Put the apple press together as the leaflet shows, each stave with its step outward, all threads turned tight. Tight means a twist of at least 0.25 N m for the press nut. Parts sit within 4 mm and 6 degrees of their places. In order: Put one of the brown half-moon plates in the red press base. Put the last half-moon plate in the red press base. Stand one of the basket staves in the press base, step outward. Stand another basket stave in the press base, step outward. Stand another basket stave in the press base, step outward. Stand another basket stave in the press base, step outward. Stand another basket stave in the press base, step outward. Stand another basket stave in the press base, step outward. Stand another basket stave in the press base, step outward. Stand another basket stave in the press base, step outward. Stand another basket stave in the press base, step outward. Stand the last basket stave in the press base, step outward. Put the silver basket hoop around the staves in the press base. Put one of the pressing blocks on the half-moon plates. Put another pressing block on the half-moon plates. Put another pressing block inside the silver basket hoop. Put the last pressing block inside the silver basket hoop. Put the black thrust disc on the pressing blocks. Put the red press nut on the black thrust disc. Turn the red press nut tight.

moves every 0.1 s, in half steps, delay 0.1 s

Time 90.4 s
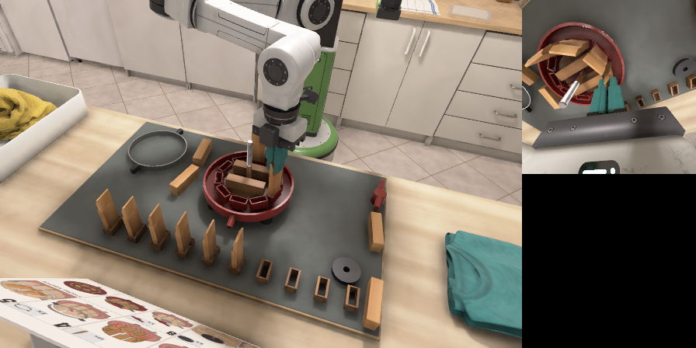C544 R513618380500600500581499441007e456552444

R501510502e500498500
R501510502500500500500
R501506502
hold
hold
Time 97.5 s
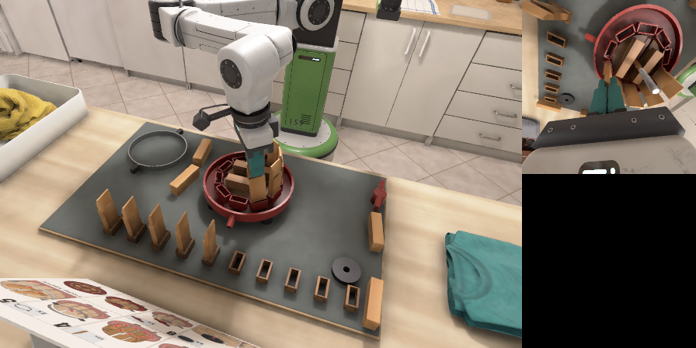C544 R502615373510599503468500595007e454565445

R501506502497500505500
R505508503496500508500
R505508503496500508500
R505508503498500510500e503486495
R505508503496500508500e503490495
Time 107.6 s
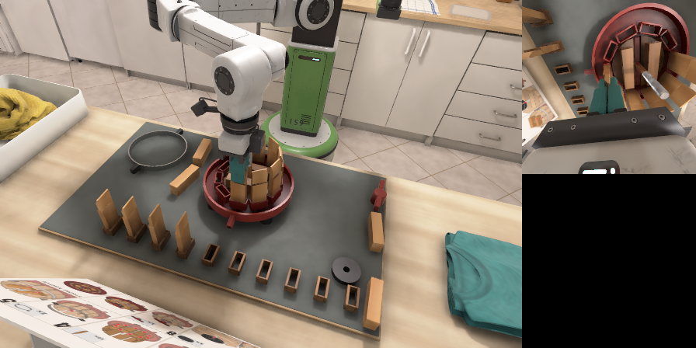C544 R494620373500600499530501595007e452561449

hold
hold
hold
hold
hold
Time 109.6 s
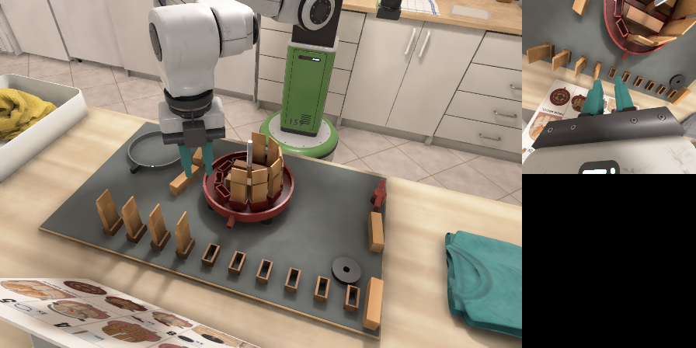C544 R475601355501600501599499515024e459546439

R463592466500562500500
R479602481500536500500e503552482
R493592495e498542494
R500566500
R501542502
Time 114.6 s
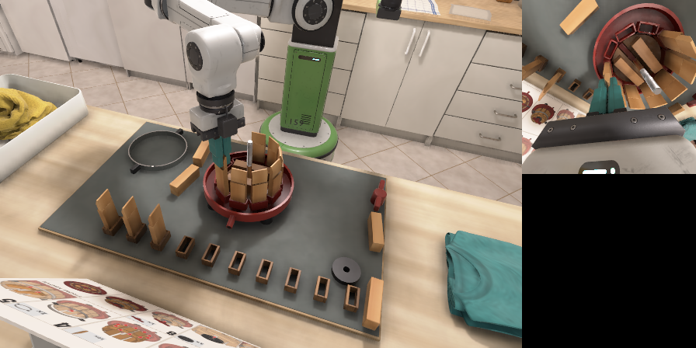C544 R484616380504600494581501559007e447555463

R502508496507500505500
R502508496507500505500
R503510497
R502512499
R500510500
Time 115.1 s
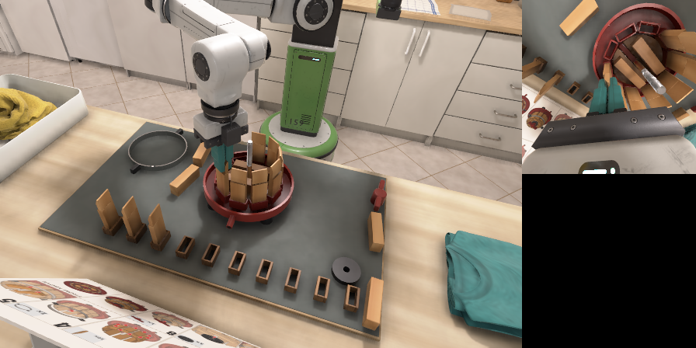C544 R485619379500600499581501559007e449554458

R500510500
hold
hold
R501502502500500500517
hold
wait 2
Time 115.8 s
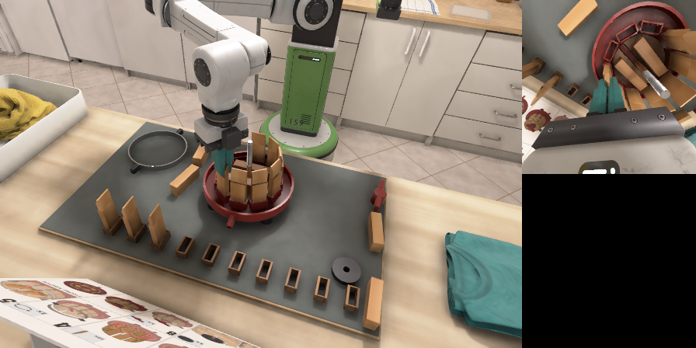C544 R485621379500600499581501559007e449556458

R500502500
hold
hold
hold
R500498500
R500484500
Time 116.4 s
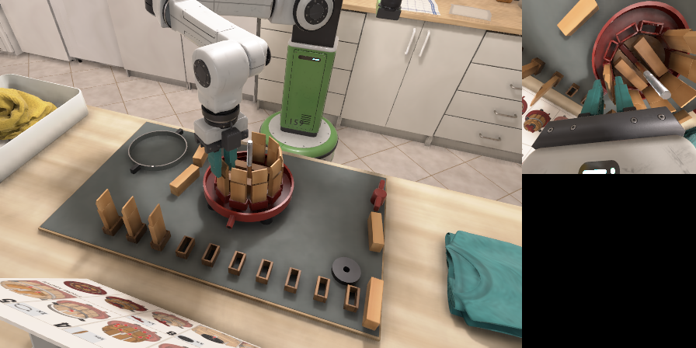C544 R485621379500600499581501559024e449556458

R500464500e504474499
R499432498500502500500e507454502
R493408495500506500500e511442501
R471412475500526500500
R442434450500550500500
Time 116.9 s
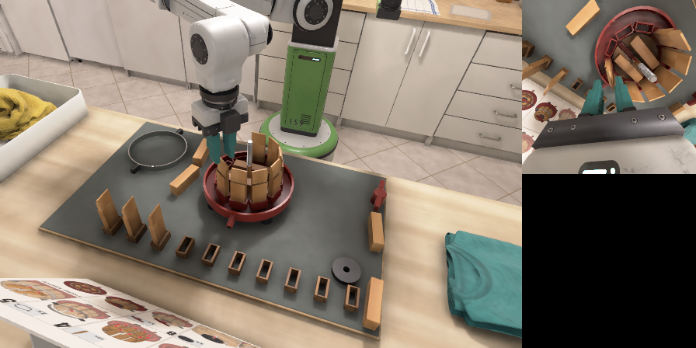C544 R484608379500600499582501558024e450548458

R420468429502568499500
R409496422502576499500
R408518421500578500500e525512437
R410530424500576503500e530518433
R427558438500562503500e523538444
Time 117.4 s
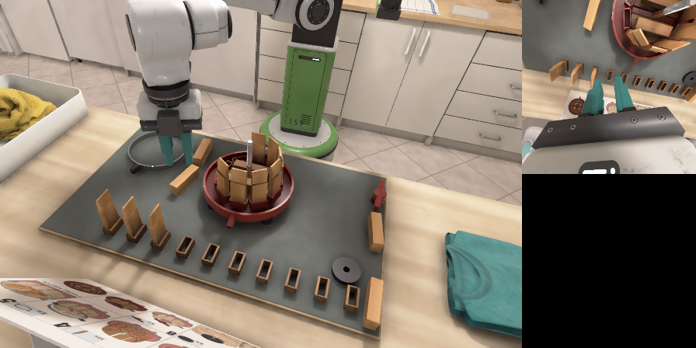C544 R465601361501600500600499503024e455545447

R451592457498542501500e512554458
R474604478498522501500e503554479
R491594492
R499568498
R501542502
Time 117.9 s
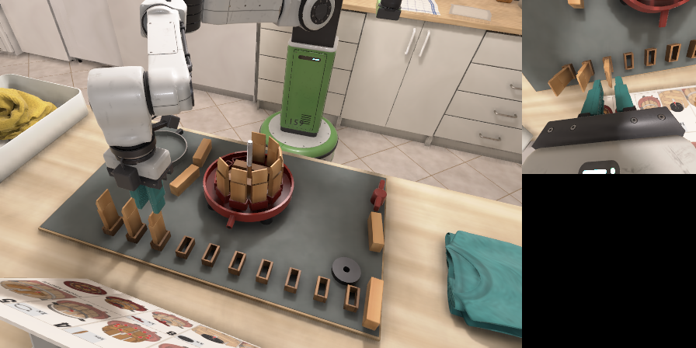C544 R453621352500600500595500469024e459557437

R501522502
R501514502
R500506500
hold
hold
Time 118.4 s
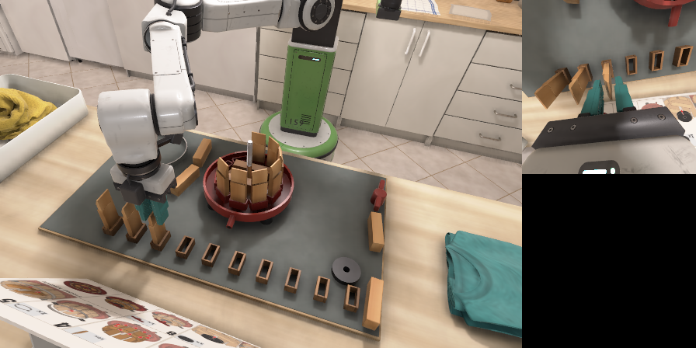C544 R453628352500600500595500470024e458561437

R500498500500500500476
hold
hold
hold
hold
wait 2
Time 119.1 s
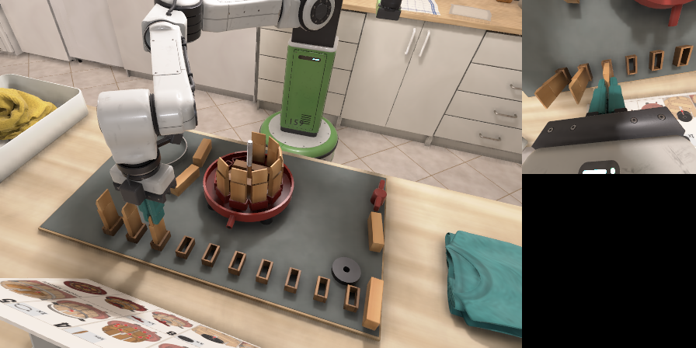C544 R453628352500600500595500470007e458561437

R500484500
R501462502
R504428507e499456508
R510400515500498500500e499438517
R525392536500492500500e490434537
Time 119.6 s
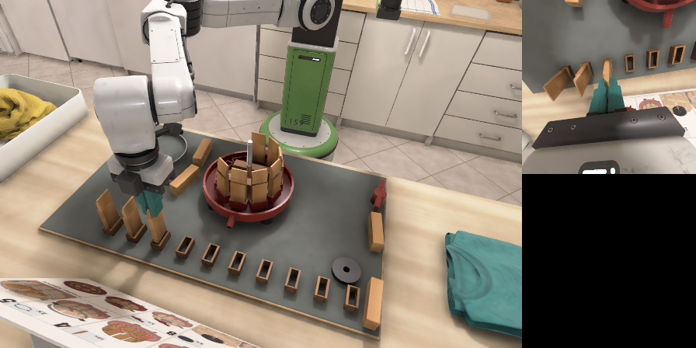C544 R454620352500600500595500470007e458557438

R542402559500486500500e481438558
R554414580497482500500e475440579
R563424588494480500500e475444592
R566430591492480499500e479452593
R566432591492478499500e481468589
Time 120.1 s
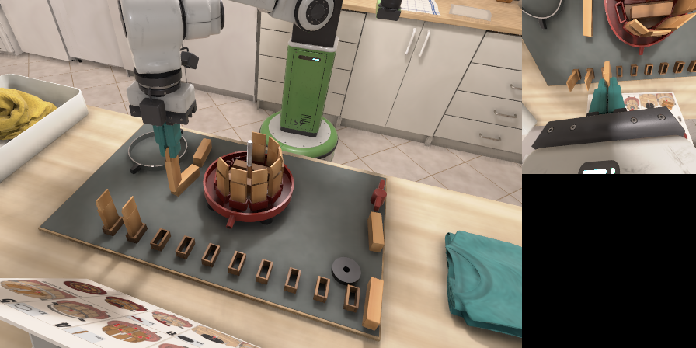C544 R464596368499600497598501482007e453540455

R568448594492478499500e477500582
R567470592494480500500
R547528568496484498500
R524588535
R509616511e481564508
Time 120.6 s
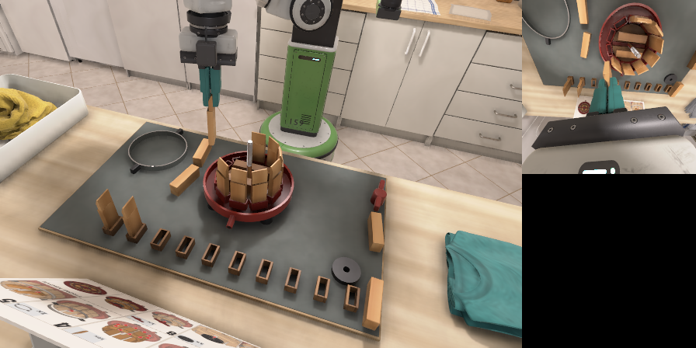C544 R480587390499599489600501499007e448538475

R505608503e487556497
R501580502
R500552500
R500526500
R500514500
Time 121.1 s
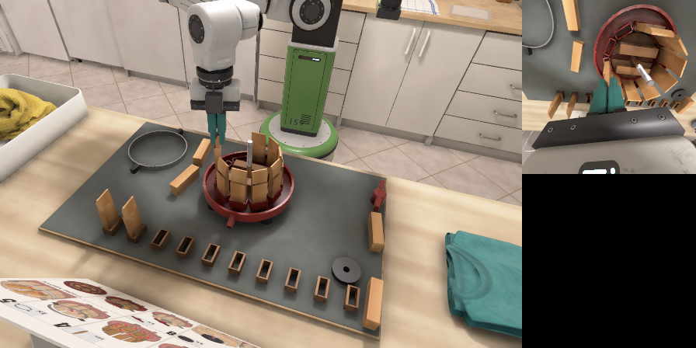C544 R481612392500599490600500500007e445553476

R500506500
hold
hold
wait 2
R499500498500498500500
R497504497
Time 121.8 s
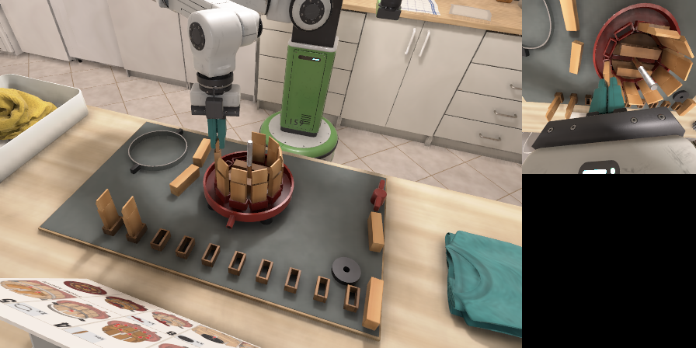C544 R481613391500599489600500500007e444553475

R499508498
R500508503
R501504507
R501504504501500502500
R503506500504500502500
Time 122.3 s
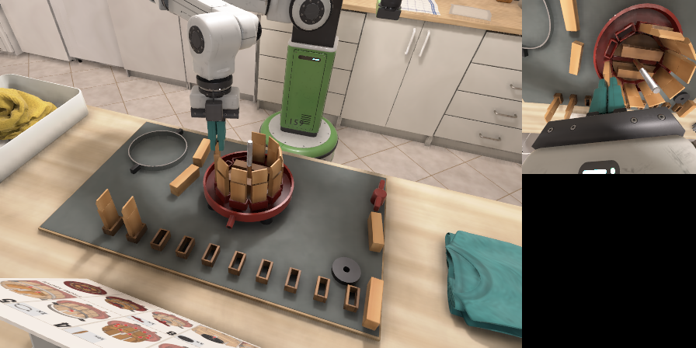C544 R481615392500599489600500501007e444555476

R502508496507500502500
R500508494508500501500
R500506494510500499500
R500506494508500501500
R500508494507500502500
